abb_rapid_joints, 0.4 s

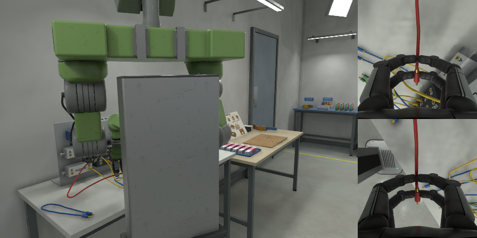R joints -39 -15 81 38 47 -131 84, 421 74 135, 1 0 -100, 100 5 1, 0, tips 18 -8 132, 18 7 131, -18 10 130, -18 -12 130. L joints 0 18 48 41 51 -137 -75, 608 196 157, 1 1 -100, 60 80 1, 0, tips 18 8 131, 18 -8 131, -18 -12 129, -18 11 129. Torso joints 806. Base. Camera -706 204 578, 92 -35 -16, -36 -93 -2
T_ROB_R: MoveAbsJ [-38.9,-14.6,81.4,37.6,46.9,-130.5,83.5], vmax, fine, tool0;
T_ROB_R: g_MoveTo 0.0;
T_ROB_R: Set_thumb [18.1,-8.4,131.7];
T_ROB_R: Set_index [18.4,6.8,131.0];
T_ROB_R: Set_middle [-18.4,10.5,129.6];
T_ROB_R: Set_ring [-18.4,-11.8,129.6];
T_ROB_L: MoveAbsJ [-0.5,18.2,48.5,41.5,51.4,-137.0,-74.6], vmax, fine, tool0;
T_ROB_L: g_MoveTo 0.0;
T_ROB_L: Set_thumb [18.1,7.6,131.5];
T_ROB_L: Set_index [18.4,-7.7,131.3];
T_ROB_L: Set_middle [-18.4,-11.8,129.4];
T_ROB_L: Set_ring [-18.4,10.8,129.2];
Set_torso [805.6];
Set_base [0.0,0.0,0.0];

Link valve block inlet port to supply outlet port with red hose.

T_ROB_R: MoveAbsJ [-32.6,-12.4,82.2,40.0,54.7,-141.4,62.3], vmax, fine, tool0;
T_ROB_R: Set_thumb [18.7,13.3,113.0];
T_ROB_R: Set_index [18.4,-25.2,102.0];
T_ROB_R: Set_middle [-18.4,-18.6,105.2];
T_ROB_R: Set_ring [-18.4,18.1,106.4];
T_ROB_L: MoveAbsJ [-2.5,12.6,57.9,41.2,58.1,-145.8,-60.6], vmax, fine, tool0;
T_ROB_L: Set_thumb [18.3,-13.8,112.3];
T_ROB_L: Set_index [18.4,24.0,102.1];
T_ROB_L: Set_middle [-18.4,16.8,105.8];
T_ROB_L: Set_ring [-18.4,-17.7,105.8];
Set_torso [807.5];
